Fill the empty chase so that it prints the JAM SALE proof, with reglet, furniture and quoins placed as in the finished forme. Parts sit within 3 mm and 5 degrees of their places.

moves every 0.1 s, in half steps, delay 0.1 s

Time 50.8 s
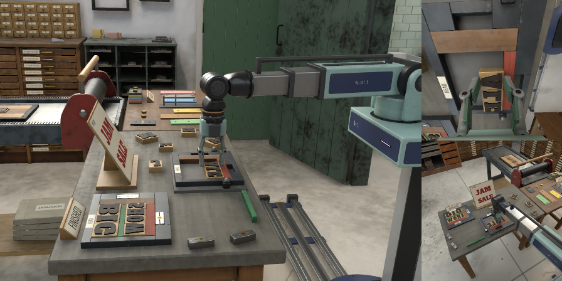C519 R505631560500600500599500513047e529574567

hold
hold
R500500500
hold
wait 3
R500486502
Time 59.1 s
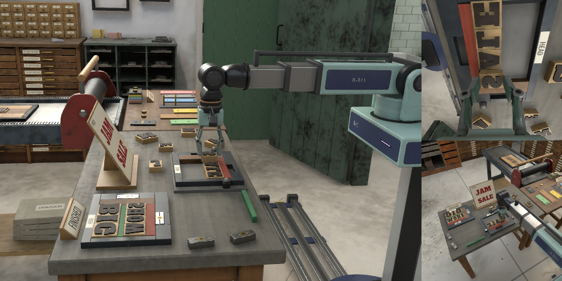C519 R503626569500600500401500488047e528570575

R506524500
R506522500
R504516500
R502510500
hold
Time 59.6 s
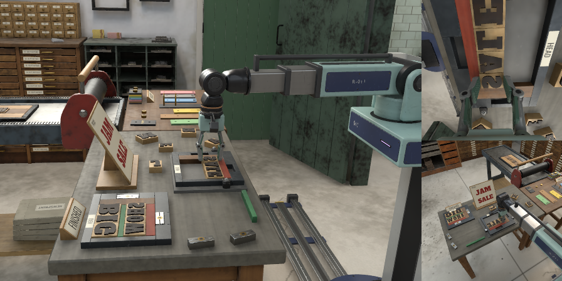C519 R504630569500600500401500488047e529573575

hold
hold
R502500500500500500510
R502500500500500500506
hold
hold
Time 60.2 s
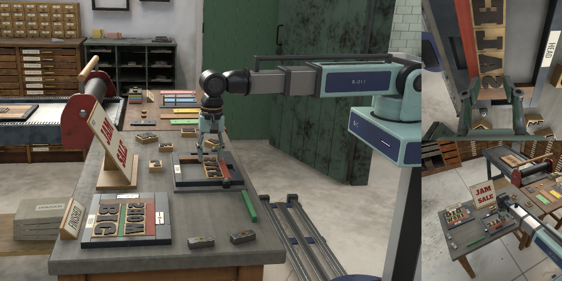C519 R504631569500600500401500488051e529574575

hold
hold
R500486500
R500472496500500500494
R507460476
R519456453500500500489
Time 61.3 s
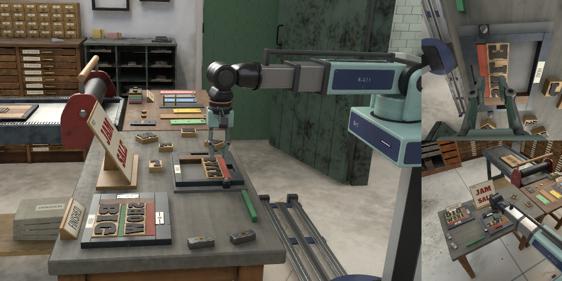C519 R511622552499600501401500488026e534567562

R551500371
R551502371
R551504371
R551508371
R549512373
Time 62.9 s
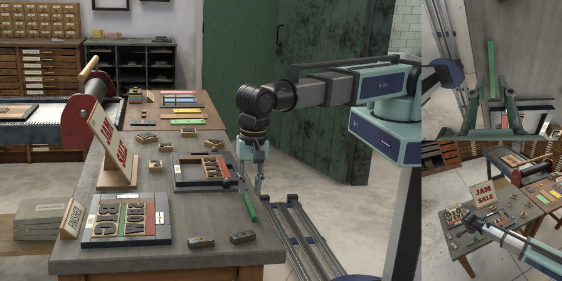C519 R529627506500600500401500489026e549571521

R500544498
R500548498
R500538500
R500524500
hold
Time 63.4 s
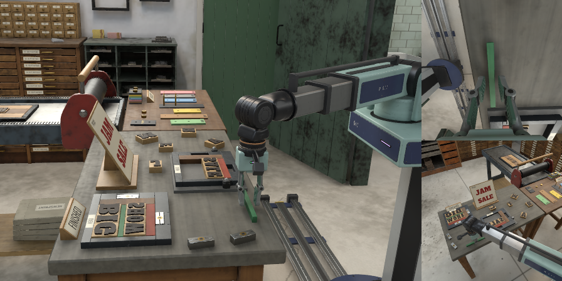C519 R529635505500600500401500489026e549577521

hold
hold
R500500500500500500474
hold
hold
hold
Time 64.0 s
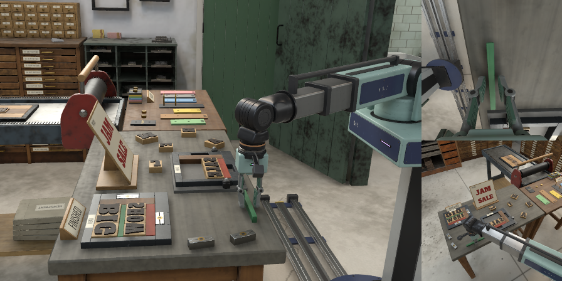C519 R529636505500600500401500489019e549578521

hold
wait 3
R500484500
R500466502
R494442508
R485426521
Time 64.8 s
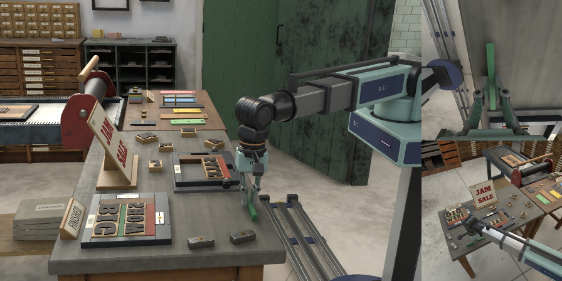C519 R529634505500600500401500489011e549576521

R463426550498500500500
R441438581
R424460606496500500500
R413478619
R411492625496500500500
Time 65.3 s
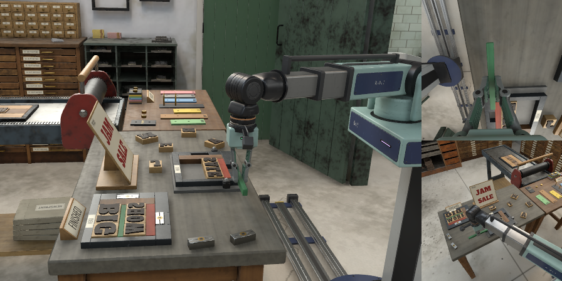C519 R521622516501600499401500489011e542566530

R409498627496498500500
R409504627
R411508623496498502500
R422512610
R435514593498500502500
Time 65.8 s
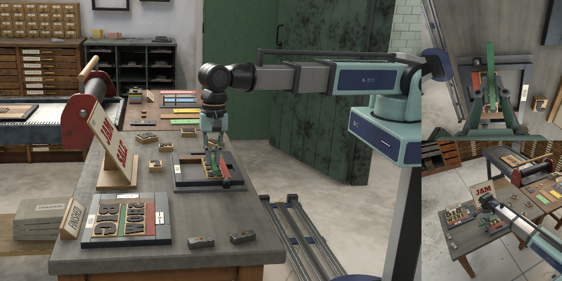C519 R504621540501600495401500488011e526565552

R452516567498500500500
R468518544
R483516525
R493514512
R498508504
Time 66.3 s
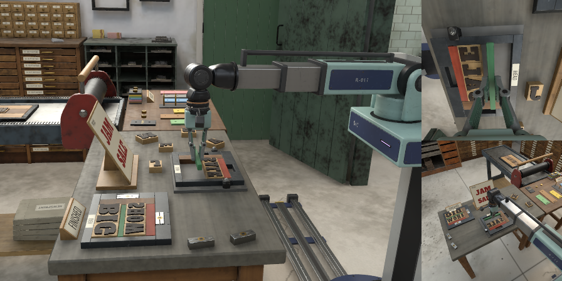C519 R494624553501600494401500488011e518568564

hold
hold
hold
R500516500
R500528500
R500530502
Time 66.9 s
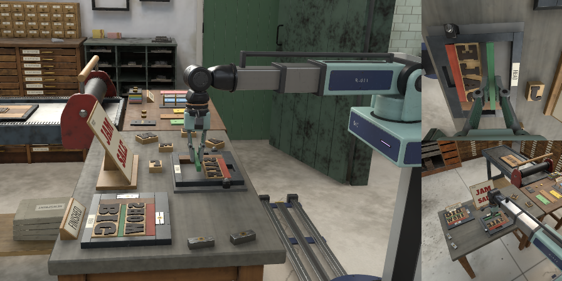C519 R494625554501600494401500488011e518569564

R500522504
R500518504506500502500
R500518500512500503500
R500520500
R500522498508500500500
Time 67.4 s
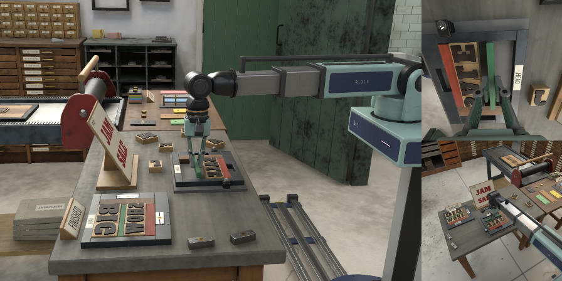C519 R494630554500600496401500488011e518573563

R500518500
R500512500
hold
hold
hold
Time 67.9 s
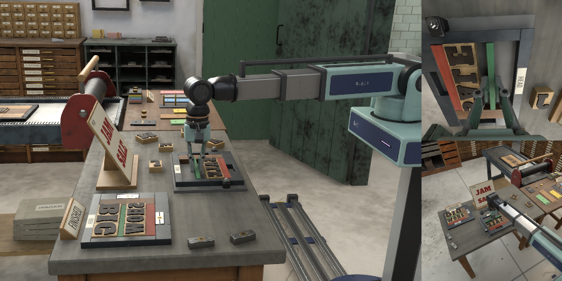C519 R494633554500600500401500488011e518576561

R500502500500500500510
R500502500500500500506
hold
R500500500
hold
hold
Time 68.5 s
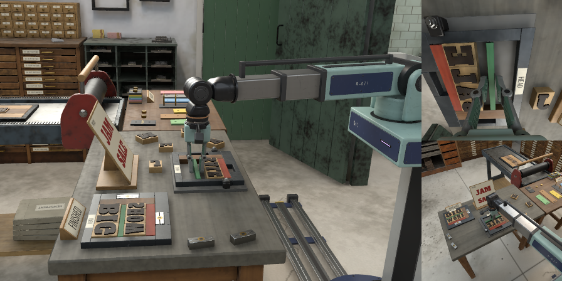C519 R494634554500600500401500488017e518576561

R500488500
R500478500
R494472500
R488474499
R474484499
R462496496
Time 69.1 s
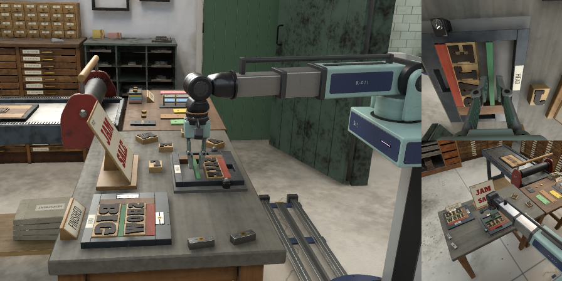C519 R493630554500600500401500488017e517573561

R466502496
hold
hold
R498500500502500500483
hold
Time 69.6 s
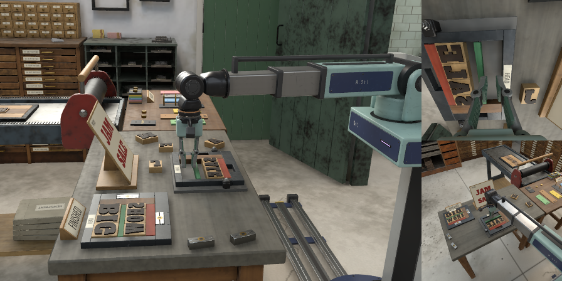C519 R488630553500600500401500488017e512573561

hold
R500500500500500500500
R500502500
R500512500
R500524500
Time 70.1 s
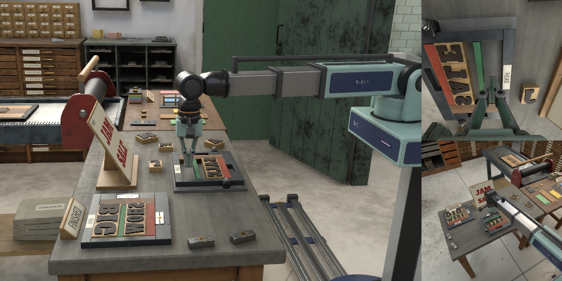C519 R488630553500600500401500488000e512573560

R506526500
R514522501
R524512503
R532506504
R530502504
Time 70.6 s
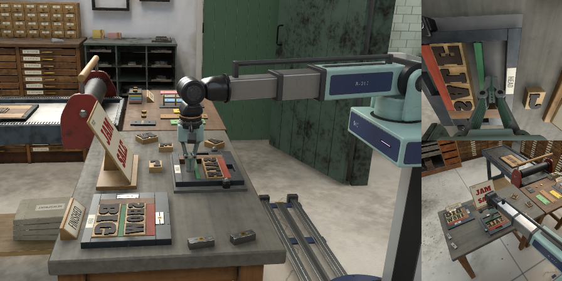C519 R490634554500600500401500488000e514576561

R526500503
hold
hold
R500496500
R496494500
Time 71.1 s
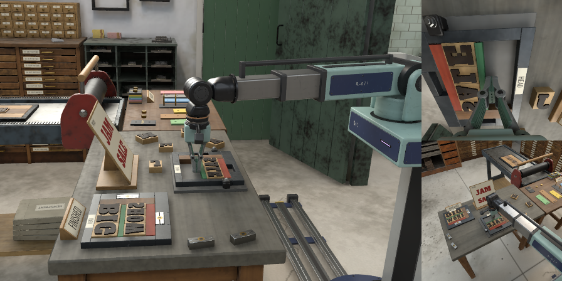C519 R494634554500600500401500488000e518576561

hold
hold
hold
hold
R498484500
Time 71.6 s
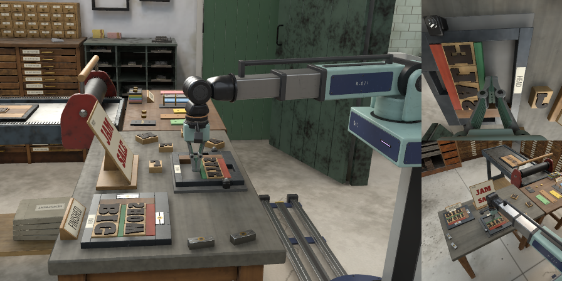C519 R493633554500600500401500488000e517576561

R496468504500502500514
R485454523500510500500
R471450548500520500537
R451460581500532500500
R436470609500542500540
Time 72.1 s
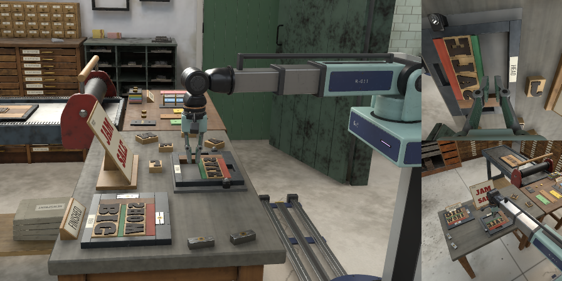C519 R491626558500600500400500494023e516571564

R427482624500548500525
R423492632500552500517
R420498634500552500500
R420500636500552500500
R420500636500552500500
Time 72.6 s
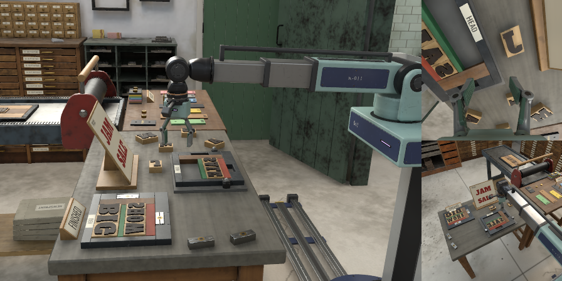C519 R477623582500600500403500526069e503567583

R420500636502552500500
R420500636502552500500
R420502636502552500500
R420504636502554500500
R421508632500552500500
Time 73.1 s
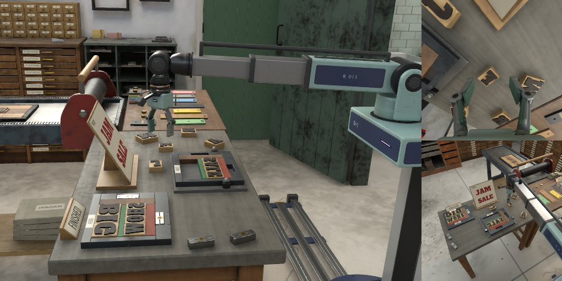C519 R461624609500600500418500558069e487567606

R429510618500546502500
R440514599500538502500
R458514572502528500500
R473516549502518500500
R485512525502510500500
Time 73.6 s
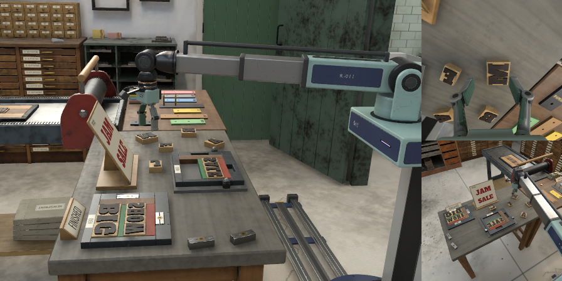C519 R449626629500600500438500578069e474569625

hold
R498502504
hold
hold
R500512500
R498526500
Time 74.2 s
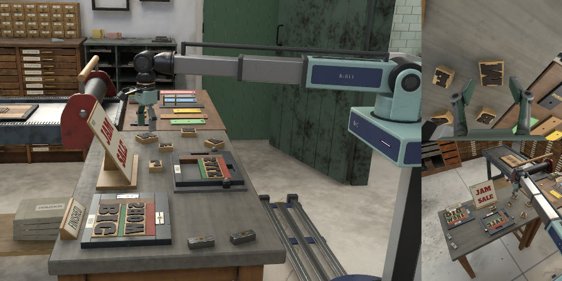C519 R447627631500600500440500580069e472570628

R498536500
R498538500
R500528500
R500518500
hold
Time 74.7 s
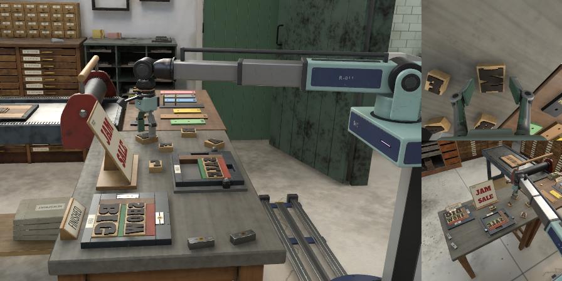C519 R447633631500600500440500580069e472575628

hold
R500502500500500500474
hold
hold
hold
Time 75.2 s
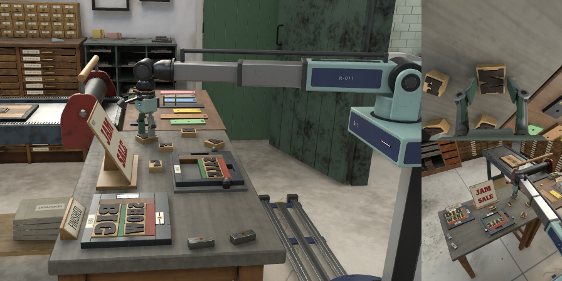C519 R447634631500600500440500580054e472576628

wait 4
R500486500
R500468500
R504444494500504500500
R509428484500510500500
R523426455500530500500
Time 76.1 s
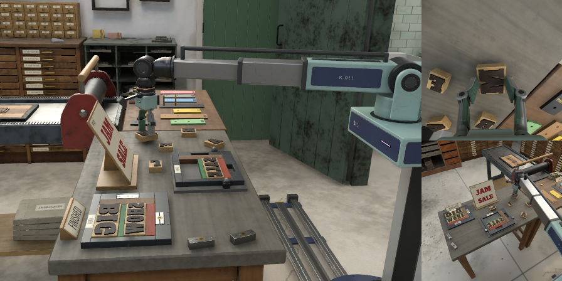C519 R447630631500600500440500580054e472573628

R538436424502552502500
R552454395502570502500
R561474381502582500500
R561488375502586500500
R563496373502588500500
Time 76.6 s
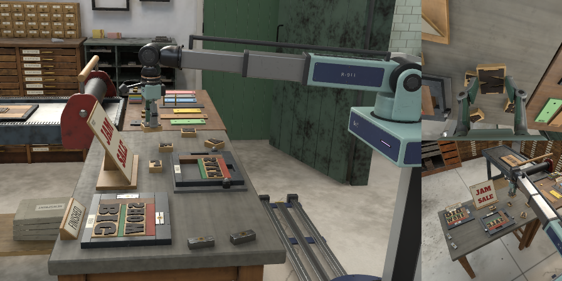C519 R454619617499600502470498595054e480563615

R563498373502588500500
R563500371502588500500
R563500373502588500500
R563500371502588498500
R565500373502588498500
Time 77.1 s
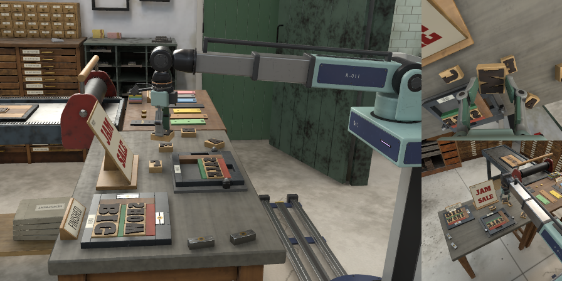C519 R467618592501600504528496596054e491563592

R563500373500588498500
R565502373500588498500
R563502373500588498500
R563506371502588498500
R561510375500586498500
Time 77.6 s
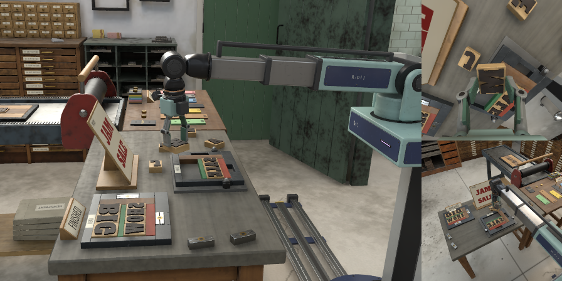C519 R479618567504600503577495564054e501563571

R556514389500578498500
R547516406500566498500
R534518434500548498500
R523518455500532498500
R511516477
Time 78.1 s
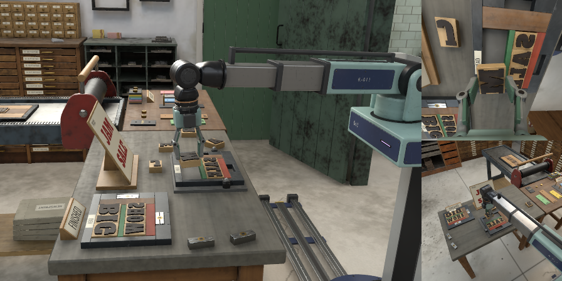C519 R489621547506600502598494520054e509565554

R505512490
hold
hold
hold
hold
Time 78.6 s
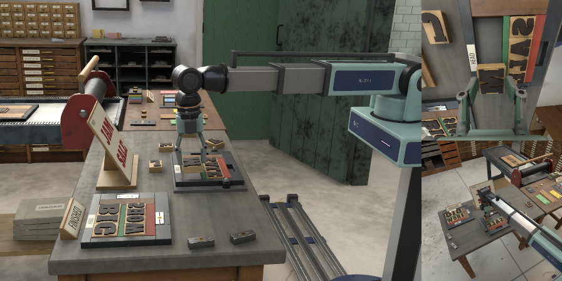C519 R491623544507600501599493512054e510567551

R502514500
R502526500
R500528498
R496520498
R496516498
R498518498
